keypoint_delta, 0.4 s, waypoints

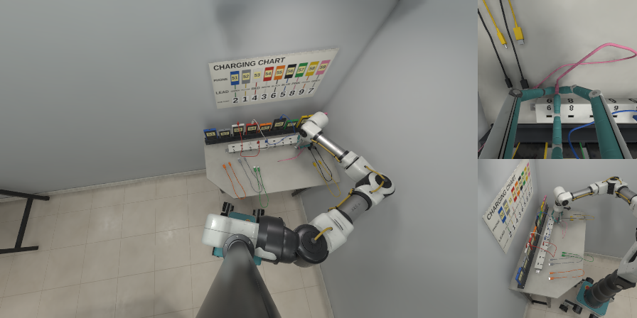R 377 1037 485, -1 100 1, -93 -1 36, 7, tips 0 -11 199, 8 4 199, -9 4 199. Base. Camera 1080, 0 93 36, 100 1 0

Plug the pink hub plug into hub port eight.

R500500503496500499508501494t501508497i495493497m504495498 B500500500
